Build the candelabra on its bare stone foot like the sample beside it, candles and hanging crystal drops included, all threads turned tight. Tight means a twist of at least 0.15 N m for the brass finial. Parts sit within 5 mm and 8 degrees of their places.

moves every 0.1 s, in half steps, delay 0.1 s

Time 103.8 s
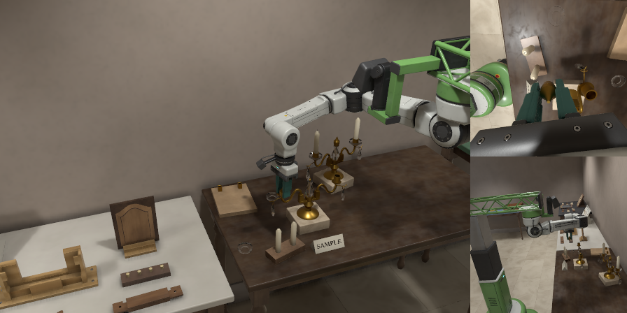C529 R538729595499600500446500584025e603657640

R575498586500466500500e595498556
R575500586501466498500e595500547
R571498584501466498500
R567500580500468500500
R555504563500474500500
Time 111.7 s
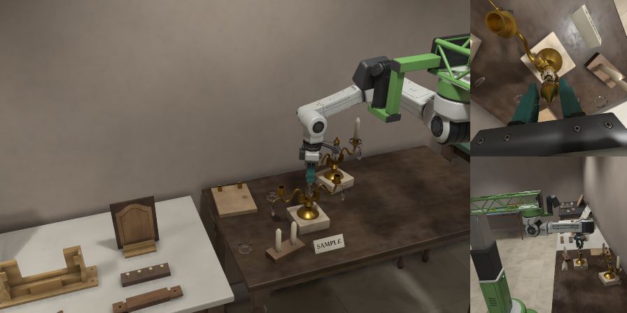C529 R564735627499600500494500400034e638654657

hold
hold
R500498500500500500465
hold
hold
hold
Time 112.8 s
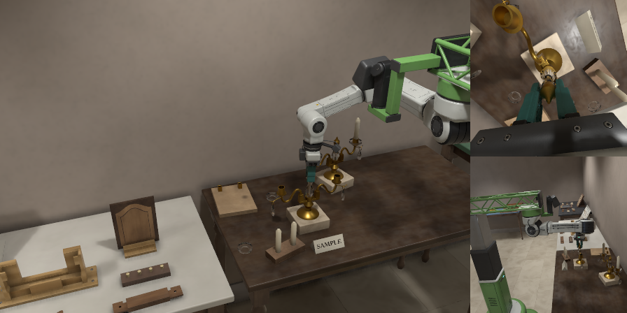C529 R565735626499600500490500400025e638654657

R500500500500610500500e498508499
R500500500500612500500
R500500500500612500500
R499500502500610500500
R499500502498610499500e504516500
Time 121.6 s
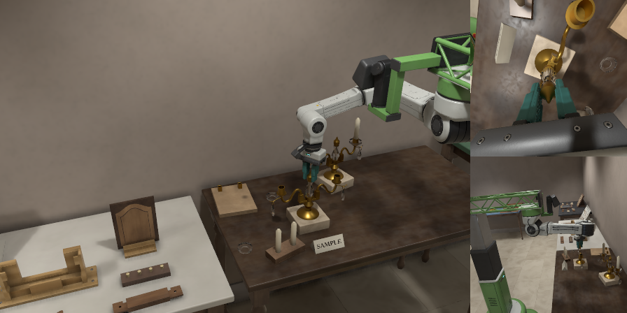C529 R564735626500600500429500570025e639658657

R502498501500612500500
R502498501500612500500
R502498501500612500500
R502498501500612500500e504516500
R502498501500612500500
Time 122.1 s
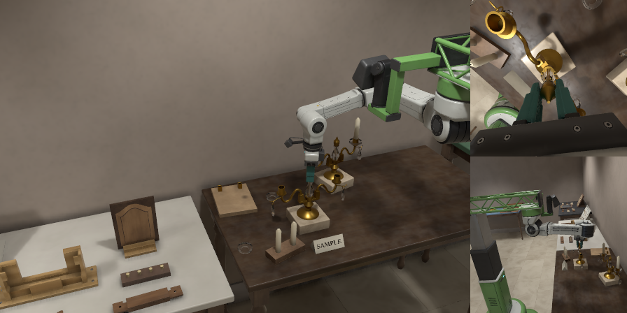C529 R564735626500600500525500597025e639660657

R502498501500612500500
R500498500500612500500
R500498500499612502500
R500498500499612502500
R500498500500612500500
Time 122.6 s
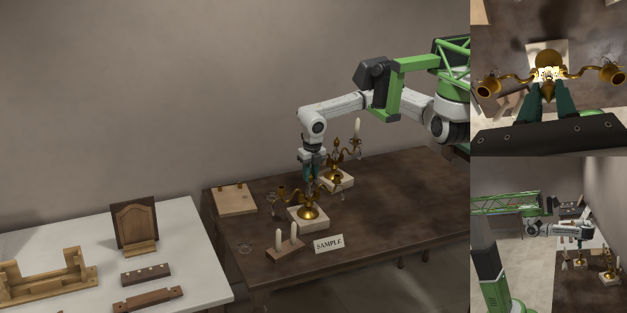C529 R564735626500600500598500518025e640665657

R500498500500612500500
R500498500499610502500e508524497
R500498500499610502500
R500498500499612502500
R500498500500588500500
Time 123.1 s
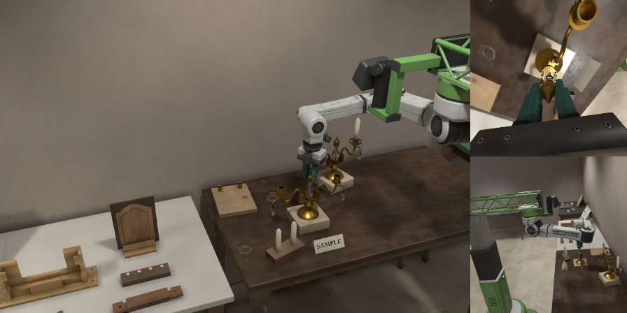C529 R565735626500600500573500432025e641669656

R500498500500544500500
hold
hold
R500498500500500500510
R500498500500500500509
hold
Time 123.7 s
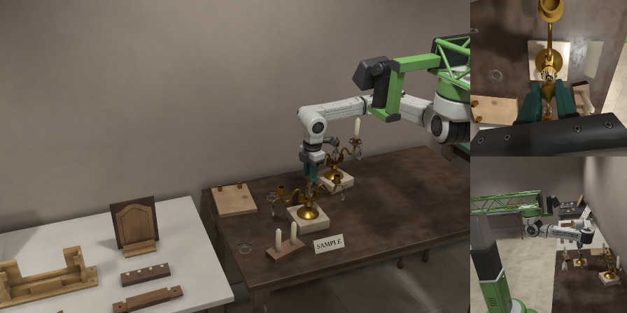C529 R565735626500600500550501413028e641671656

hold
R500500500500492500500
R500500500500452500500
R501500498500412500500
R501498498500392500500
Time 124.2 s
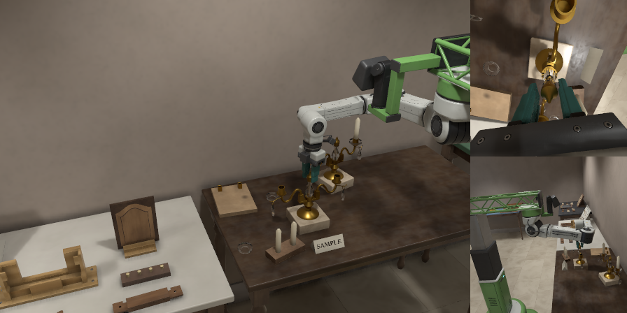C529 R564735626499600500576501435034e641669656

R500500500500388500500
R500500500500388500500
R501500498500390500500
R501498498500390500500
R500498500500388500500
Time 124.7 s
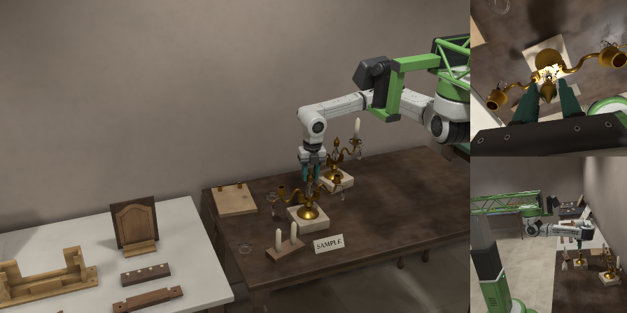C529 R565735626500600500598500521034e641665657

R500500500502388501500
R500500500502388501500
R500498500500388500500
R500498500500388500500e502498501
R500500500500388500500
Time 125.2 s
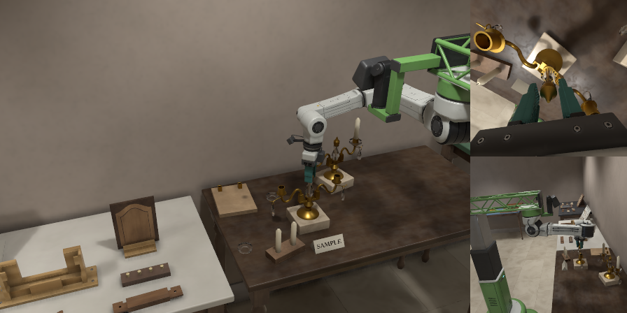C529 R564735626500600500531500595034e640661657

R500500500500388500500
R500498500500390500500
R502498501502390501500
R501500498500388500500
R501500498500388500500
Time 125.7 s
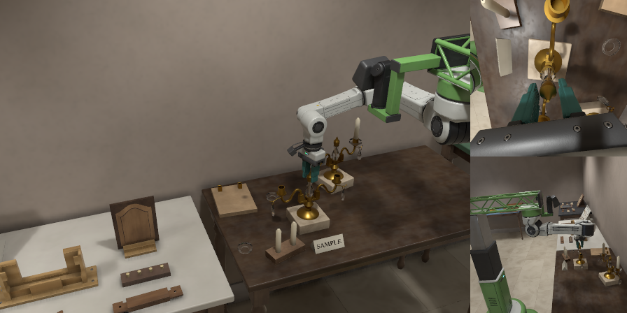C529 R565735627499600500434499575034e639659657

R500500500500388500500
R500498500500388500500
R500498500500388500500
R500500500500388500500
R500500500500388500500
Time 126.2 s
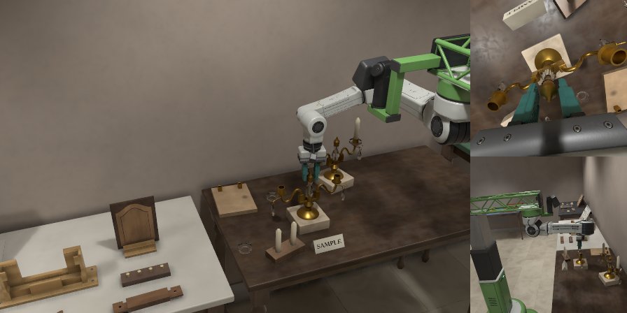C529 R565735626500600500404500471034e638656657

R500498500502388501500
R501498498502390501500
R501500498500390500500
R500500500500388500500
R500500500500396500500
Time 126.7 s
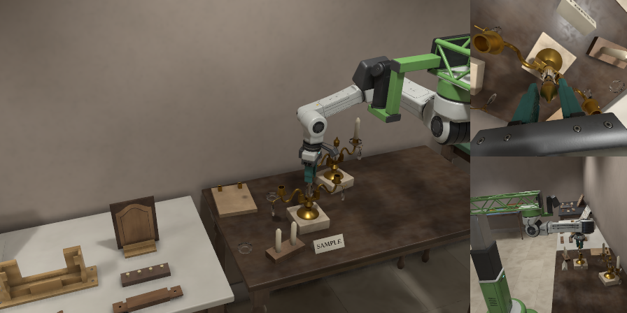C529 R565735626500600500466500406034e638654657

R500498500500434500500
hold
R500500500500496500500
R500500500500500500466
hold
hold
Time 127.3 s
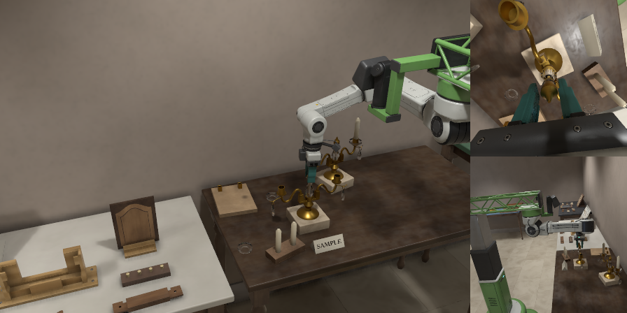C529 R564735626500600500505500400034e638653657

hold
hold
hold
R500500500500506500500e498504499
R500500500500542500500e500506500
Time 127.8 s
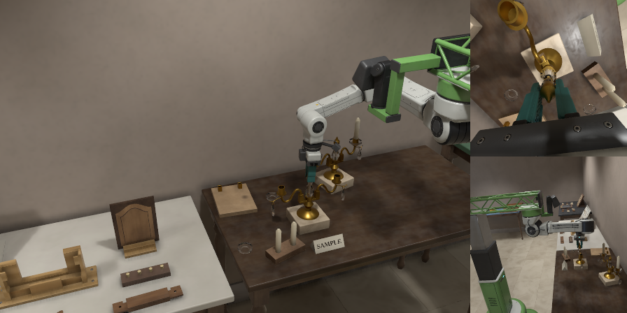C529 R564735626500600499505499400025e638654657

R500500500500582500500
R500500500500600500500
R500498500500602500500e503508499
R500498500500602500500
R500498500500602500500
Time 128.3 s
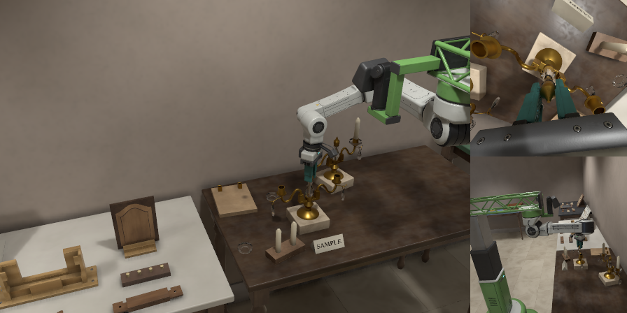C529 R564735626499600500434500425025e638655657

R500498500498602499500
R500498500498602499500
R500498500500602500500
R500498500500602500500
R500498500500604500500
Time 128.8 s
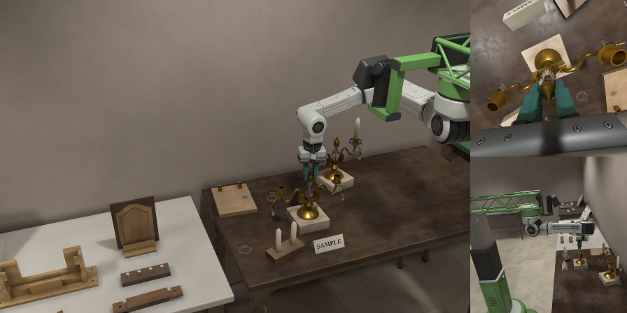C529 R564735626500600500400500501025e639657657

R500498500500604500500
R500498500500602500500
R500498500500602500500
R500498500500602500500
R500498500500602500500e506516501
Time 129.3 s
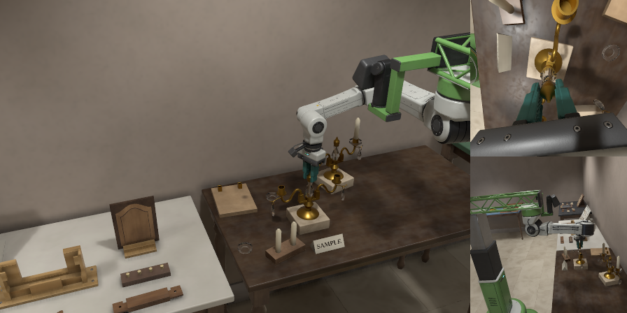C529 R564735626500600500443500582025e639658657

R500498500500602500500
R500498500499604502500
R500498500499604502500
R500498500498598499500
R500498500498576499500
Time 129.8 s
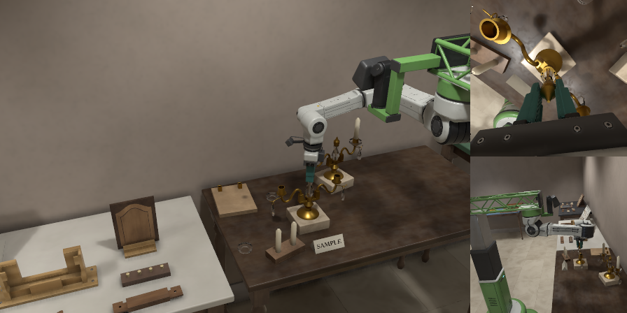C529 R564735626499600501534500594025e640661657

R500498500500552500500
R500498500500540500500
R500498500500538500500
R500498500500540500500
R500498500500540500500
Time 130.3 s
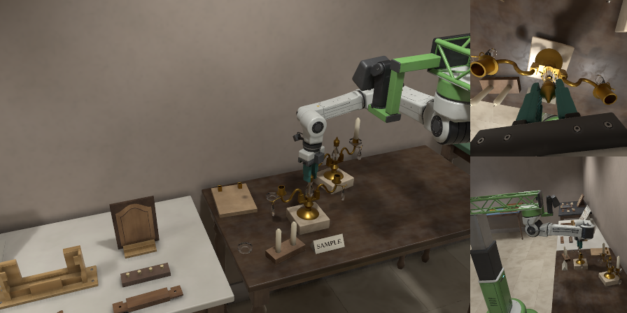C529 R564735626500600500576500565025e640663657

R500498500500538500500
R500498500500536500500
R501498498500522500500
R501500498500508500500
hold
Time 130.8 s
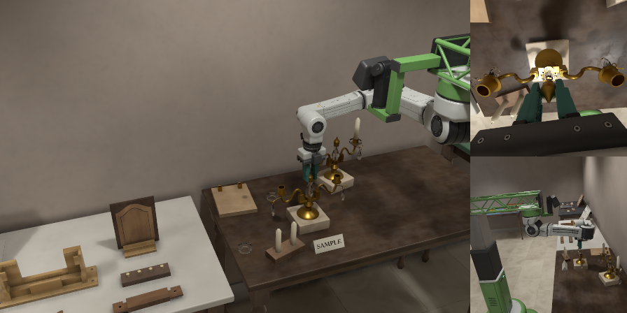C529 R564735626500600500592500539025e640664657

hold
R501500498500516500500
R501500498500532500500
R500500500500538500500
R500500500500536500500
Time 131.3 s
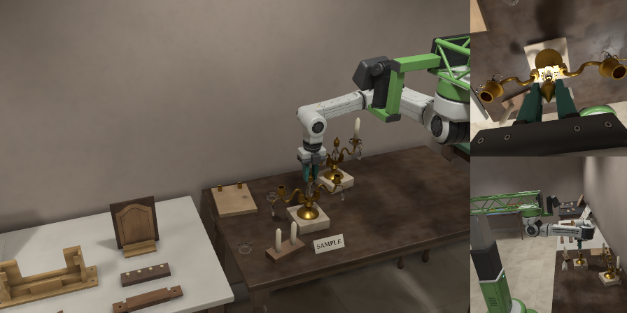C529 R564735626500600500598500522025e640664657

R500500500500524500500
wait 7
R500500500500502500510
R500500500500502500509
hold
hold
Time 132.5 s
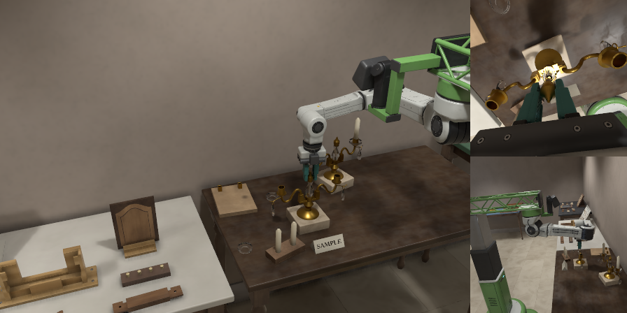C529 R564735626500600500599500512025e640664657

hold
hold
hold
hold
R501476498
R500452500
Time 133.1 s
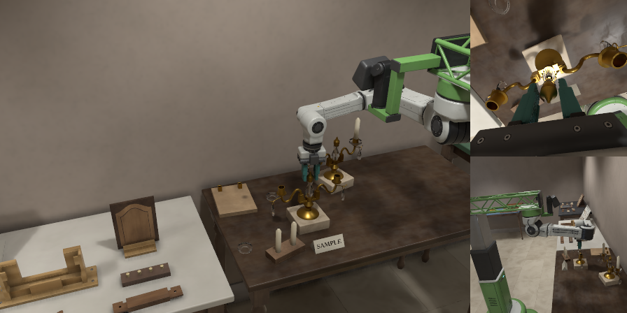C529 R564735626500600500599500511034e640665657

R497442505
R491446513502498501540
R473462538510492503500
R456480563517488502500
R442492581521486504500
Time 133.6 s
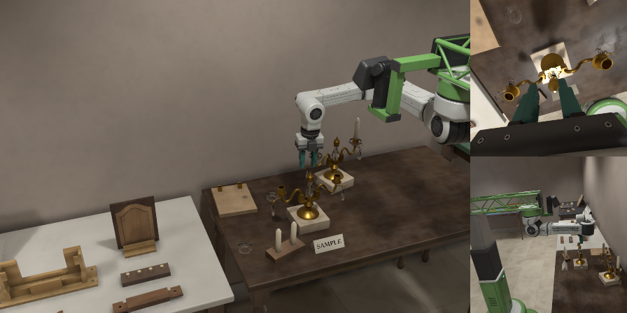C529 R561722632499600505599501515034e639657658

R436498588524484506500
R438506589524484506500
R441520584522484505500
R449548573521486507500
R455574560519486507500
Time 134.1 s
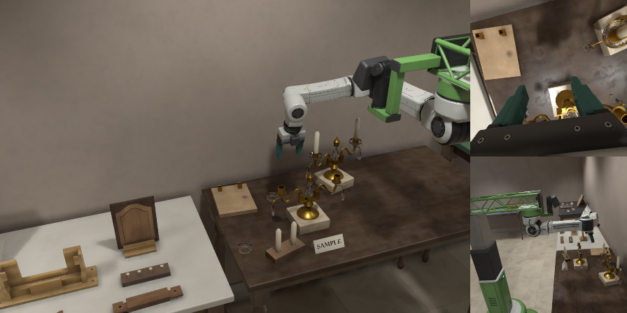C529 R544725655493597524596500529074e630653655

R465590550517488507500
R471598539515490506500
R474602532514490507500
R478604529512490506500
R481602528511492506500
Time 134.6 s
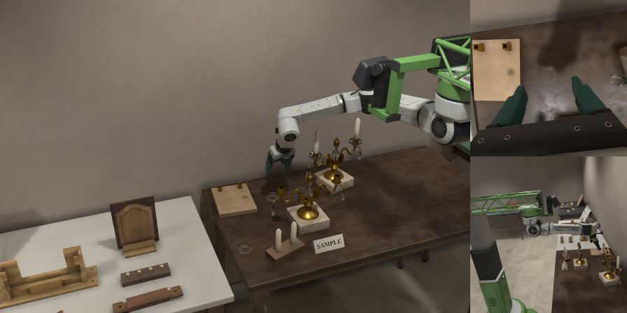C529 R536750667485592536592500539074e623665651

R481596524511492506500
R485576519509494505500
R489554512507496504500
R495528506
hold
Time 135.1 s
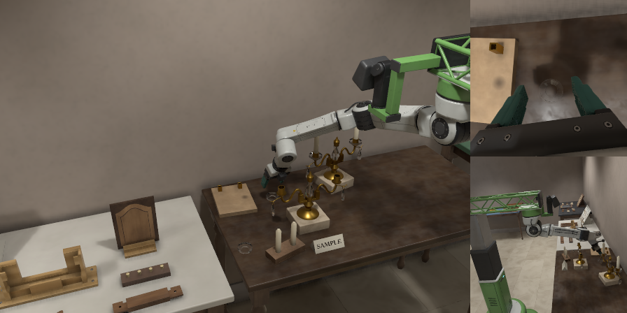C529 R531770672480588542590500544074e617678645

hold
R501500498
R500504500500500500497
R500522500
R499540497
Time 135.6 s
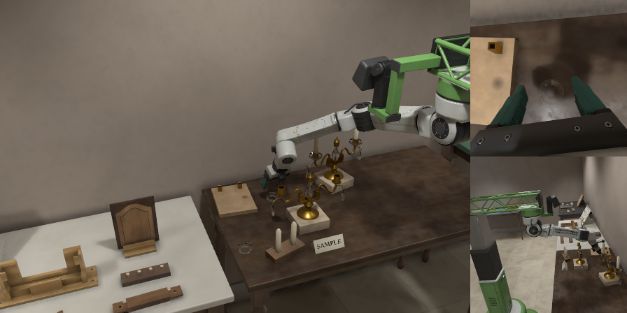C529 R531771673479588542590500544074e617679644

R499552497500498500500
R498554499500498500497
R500546500
R501532498
R502514501
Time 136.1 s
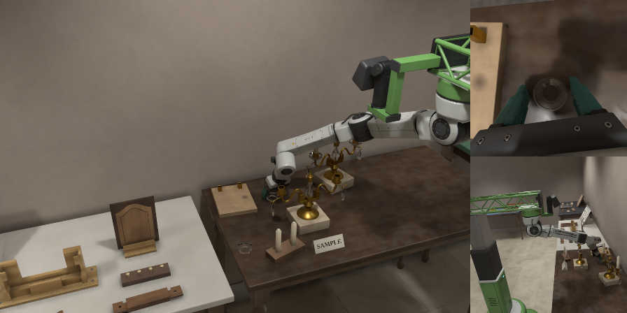C529 R531784672479588542590500544068e613687639

hold
hold
R500498500500500500497
hold
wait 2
R500500500500500500497
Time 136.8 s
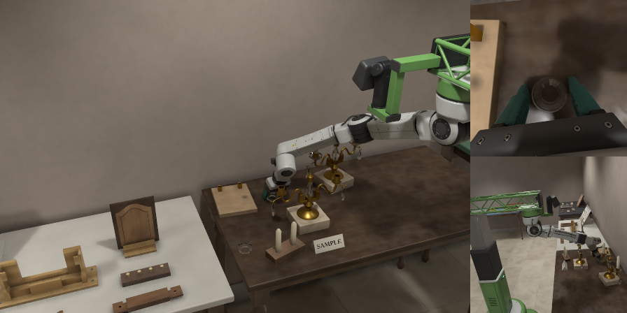C529 R531785672479588542590500544065e613688638

hold
R501500498500500500497
hold
R500498500500500500497
hold
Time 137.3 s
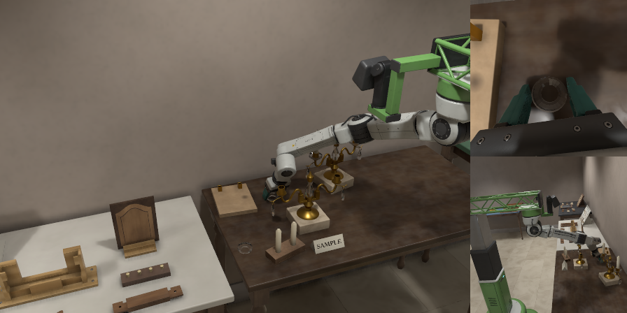C529 R531785672479588542590500544056e613689638

R500498500500500500497
hold
R500500500500500500497
hold
R501500498500500500497
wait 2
R501480498
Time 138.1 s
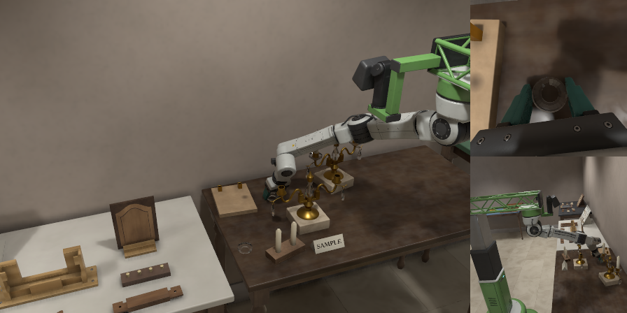C529 R531785672479588542590500544054e613688638

R504458497
R511438497500498500500
R518430491499496502500
R525418486499496502500
R529410483500494500500
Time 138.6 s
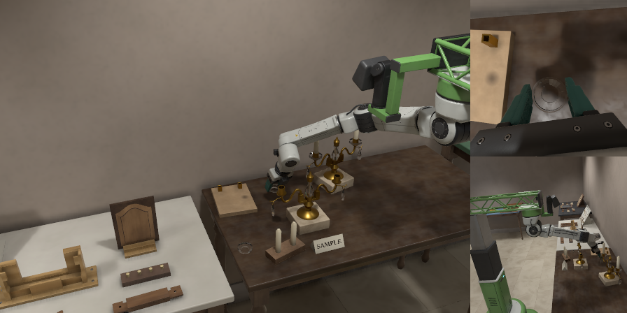C529 R534771671478588541589501546054e619681645

R530404482500494500500
R533402481500494500500
R534402477497494501500
R537404476497492501500
R542408475500492500500
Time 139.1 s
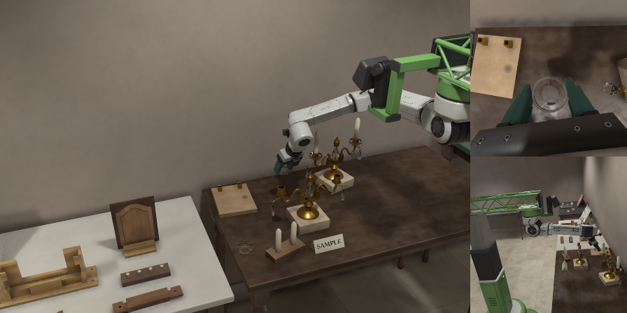C529 R543746665475588540586502551054e632665655

R550412469500490500500
R562426463497490501500
R575444456497490501500
R582470450497488501500
R587492446497486501500
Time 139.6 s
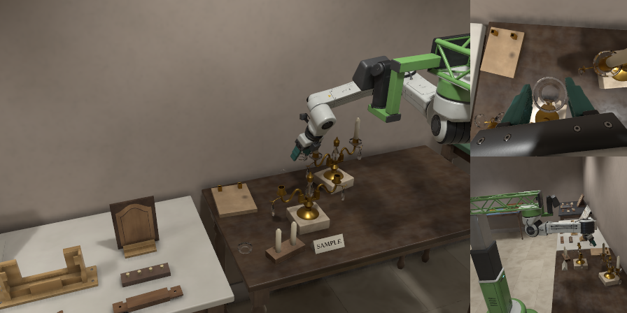C529 R559726656470588537581503559054e650650659

R589506445497488501500e576490501
R588514447499488502500e573494498
R586520448497488501500e573500495
R581522452497488501500
R562518463498490499500
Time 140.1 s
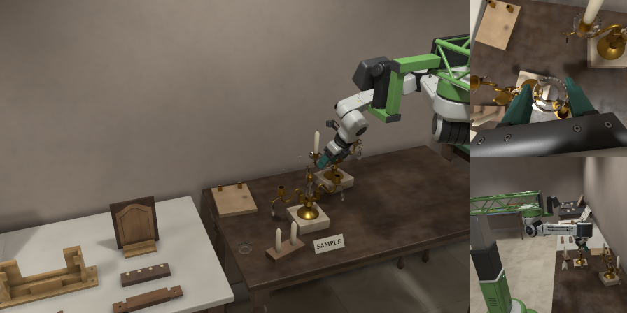C529 R583729642465588531573505568054e670648659

R542514475500494500500
R521508486
R507502495
R500500500498500499500
hold
